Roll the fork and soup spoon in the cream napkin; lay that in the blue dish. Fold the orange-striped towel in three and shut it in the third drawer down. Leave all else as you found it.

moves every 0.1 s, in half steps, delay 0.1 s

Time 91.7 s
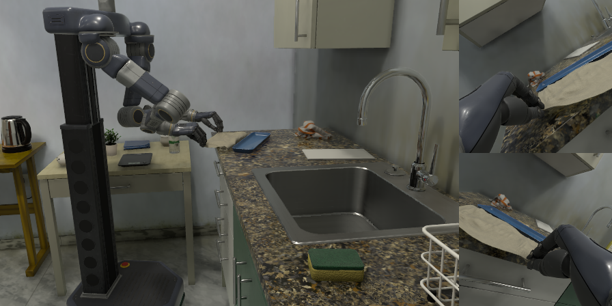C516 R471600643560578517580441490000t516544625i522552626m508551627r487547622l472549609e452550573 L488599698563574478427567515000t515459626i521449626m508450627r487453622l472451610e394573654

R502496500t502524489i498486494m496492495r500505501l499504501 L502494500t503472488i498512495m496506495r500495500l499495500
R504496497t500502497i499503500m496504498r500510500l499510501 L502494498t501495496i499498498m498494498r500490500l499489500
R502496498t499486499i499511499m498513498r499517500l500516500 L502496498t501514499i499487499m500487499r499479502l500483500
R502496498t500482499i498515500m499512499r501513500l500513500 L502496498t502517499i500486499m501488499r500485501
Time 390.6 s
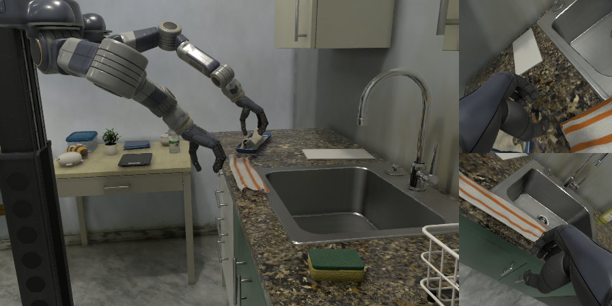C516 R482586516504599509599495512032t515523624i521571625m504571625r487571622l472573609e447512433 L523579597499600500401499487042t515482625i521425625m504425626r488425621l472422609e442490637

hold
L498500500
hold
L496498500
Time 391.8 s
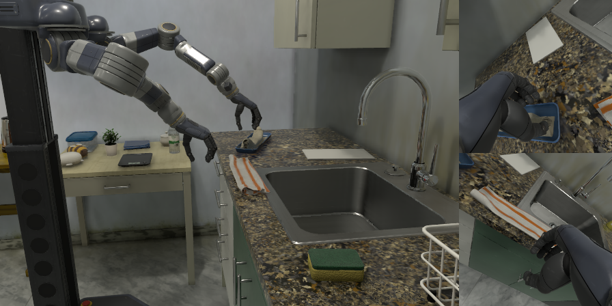C516 R476586546504600509599495512032t515523624i521571625m504571625r487571622l472573609e442512462 L517579626500600500401500487042t515482625i521425625m504425626r488425621l472422609e436490666

B497542499
B498531499
B499516500
hold
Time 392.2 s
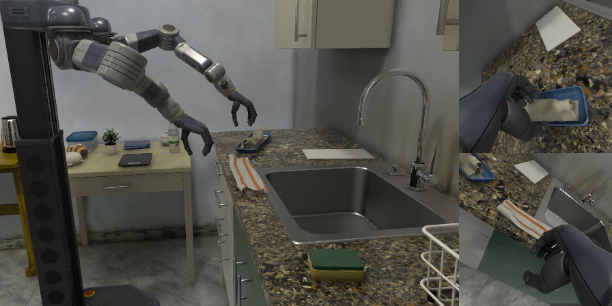C516 R473586559504600509599495512032t515523624i521571625m504571625r487571622l472573609e438512475 L515579640500600499401500488042t515482625i521425625m504425626r488425621l472422609e434490679

hold
hold
hold
hold
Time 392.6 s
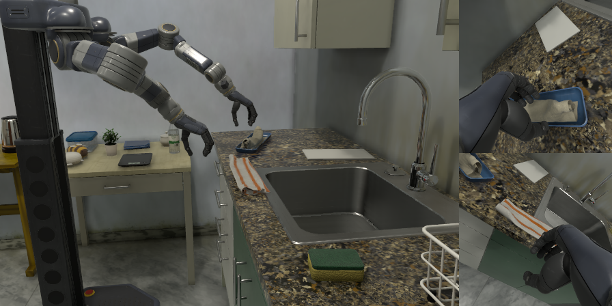C516 R474586557504599509599495512032t515523624i521571625m504571625r487571622l472573609e439512475 L515578637500600500401500488042t515482625i521425625m504425626r488425621l472422609e434490679

hold
hold
hold
hold
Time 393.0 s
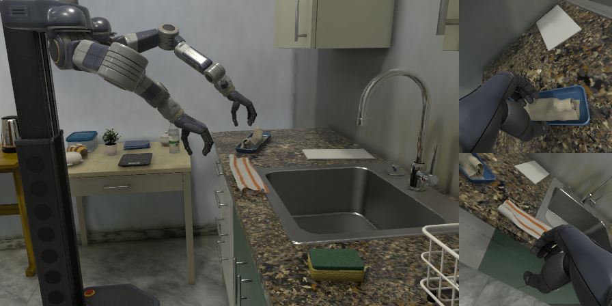C516 R473586558504600509599495512032t515523624i521571625m504571625r487571622l472573609e439512475 L515579639500600500401500488042t515482625i521425625m504425626r488425621l472422609e434490679

hold
Le495532514
Le489562525
Le484580529
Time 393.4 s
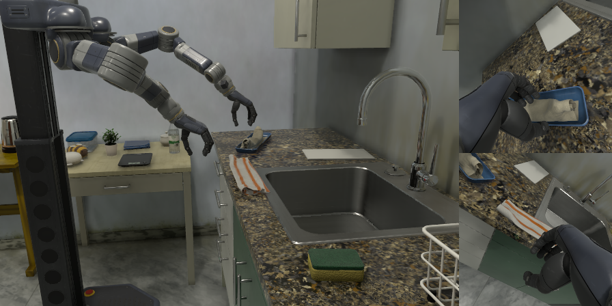C516 R473586558504599509599495512032t515523624i521571625m504571625r487571622l472573609e439512475 L515579638500600500401500488042t515482625i521425625m504425626r488425621l472422609e432496682

Le483584521
Le483580513
Le484580505
Le484582497
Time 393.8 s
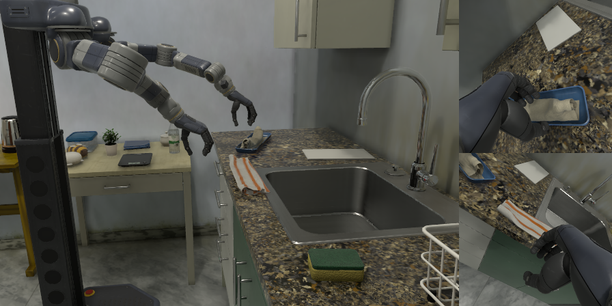C516 R473586558504599509599495512032t515523624i521571625m504571625r487571622l472573609e439512475 L515579639500600500401500488042t515482625i521425625m504425626r488425621l472422609e428514686

Le485582489
Le485582481
L498498502e487576475
L498498500e488570469
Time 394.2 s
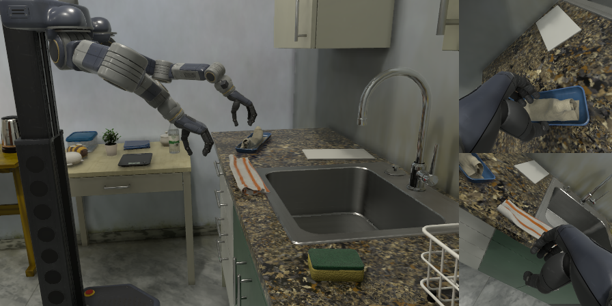C516 R473586558504599509599495512032t515523624i521571625m504571625r487571622l472573609e439512475 L515578639500600500401500488042t515482625i521425625m504425626r488425621l472422609e425531683

Le490568463
Le490564457
Le491560453
L498498500e493554450
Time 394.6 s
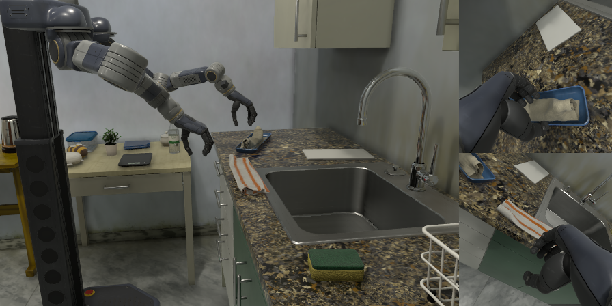C516 R473586558504599509599495512032t515523624i521571625m504571625r487571622l472573609e439512475 L515578639500600500401500488042t515482625i521425625m504425626r488425621l472422609e422546674

Le493548448
Le495542446
Le495536446
Le497532444
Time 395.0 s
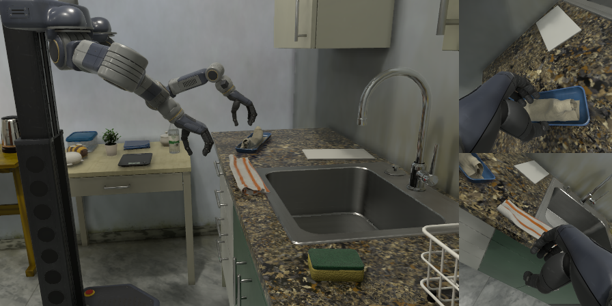C516 R473586558504599509599495512032t515523624i521571625m504571625r487571622l472573609e439512475 L515578639500600500401500488042t515482625i521425625m504425626r488425621l472422609e421555662

Le497528444
Le499522444
Le499518444
Le501514444
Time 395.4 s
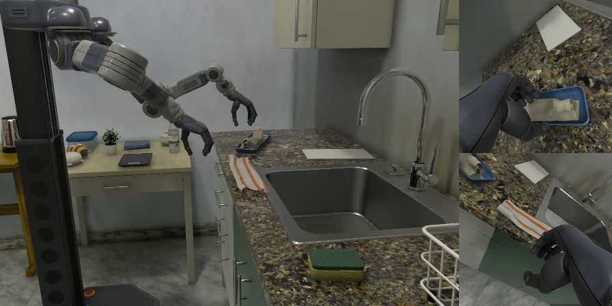C516 R473586558504599509599495512032t515523624i521571625m504571625r487571622l472573609e439512475 L515578638500600500401500488042t515482625i521425625m504425626r488425621l472422609e420561650

L498500502e501510450
Le502504470
hold
hold
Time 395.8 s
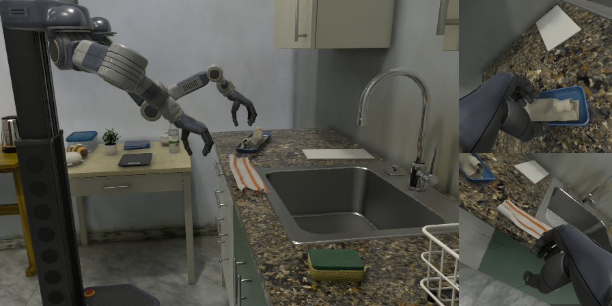C516 R473586558504599509599495512032t515523624i521571625m504571625r487571622l472573609e439512475 L515579639500600500401500488042t515482625i521425625m504425626r488425621l472422609e420562643

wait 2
R498502502
R498506500e502506502 Le504504500
R498508500e500510500
R498510500e500512500 Le508508500
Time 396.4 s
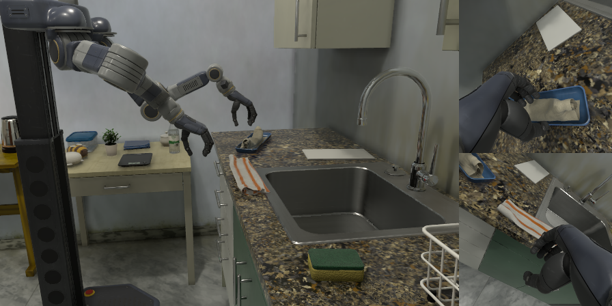C516 R473587558504600509599495512032t515523624i521571625m504571625r487571622l472573609e439513475 L515579639500600500401500488042t515482625i521425625m504425626r488425621l472422609e420563643

R498514502e502514502 L498496500e508508500
R496516502e502518502 Le510512501
R498518500e500520500 Le510512501
R498520500e500522500 Le512514503
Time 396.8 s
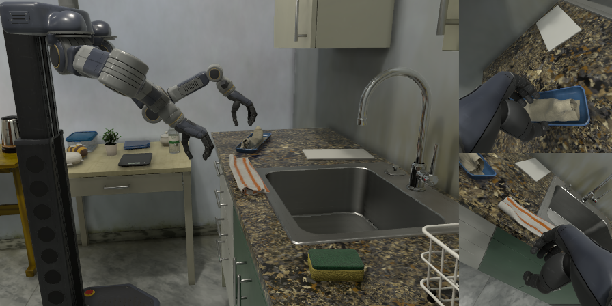C516 R473591558504599509599495512032t515523624i521571625m504571625r487571622l472573609e439517475 L515579639500600500401500488042t515482625i521425625m504425626r488425621l472422609e422566643

R498524500e502524502 Le512514503
R498526502e502528502 L496498502e514516501
R498528502e502530502 Le514516501
R498530500e502532500 Le516518503
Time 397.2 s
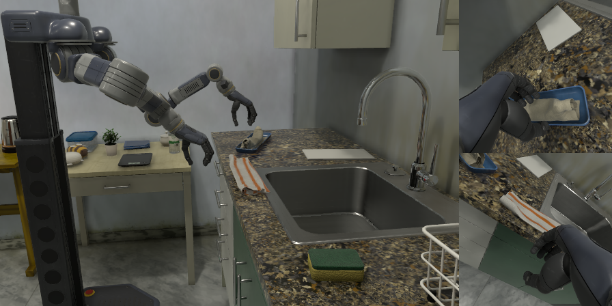C516 R473596558504599509599495512032t515523624i521571625m504571625r487571622l472573609e439523475 L515578639500600500401500488042t515482625i521425625m504425626r488425621l472422609e424570644

R498532500e502534500 L498498500e518518503
R498534500e502536500 Le518518501
R498536502e502536502 Le518518501
R496538500e502538502 Le520518501
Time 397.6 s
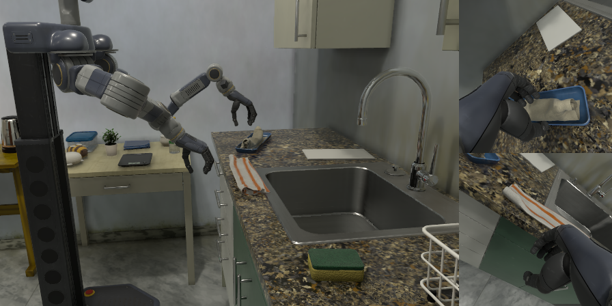C516 R473604558504599509599495512032t515523624i521571625m504571625r487571622l472573609e439531475 L515578639500600500401500488042t515482625i521425625m504425626r488425621l472422609e428574644

R496540500e500540500 Le520520501
R498540500e500542500 Le520518501
R498542502e502544502 Le520516501
R498544502e502544502 Le520516501
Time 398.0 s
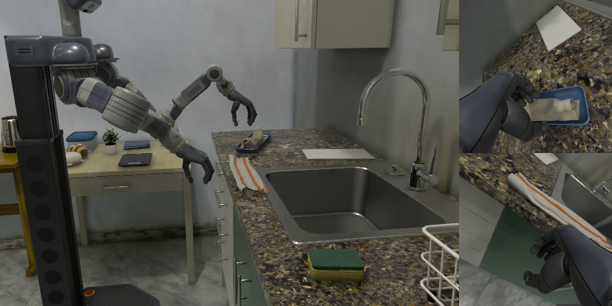C516 R473613558504599509599495512032t515523624i521571625m504571625r487571622l472573609e439541475 L515578639500600500401500488042t515482625i521425625m504425626r488425621l472422609e432578644

R498544500e502544502 Le520516501
R498544500e500544500 Le520516501
R498544500e500544500 Le520516501
R498542500e502544502 Le520514501
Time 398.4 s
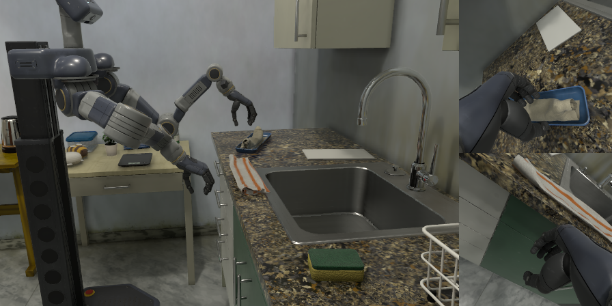C516 R473623558504599509599495512032t515523624i521571625m504571625r487571622l472573609e439550475 L515578639500600500401500488042t515482625i521425625m504425626r488425621l472422609e436582644

R498542500e502542502 Le518514501
R498540502e502542502 Le518512501
R498540502e502542502 Le516512501
R498538500e500540500 Le516512501
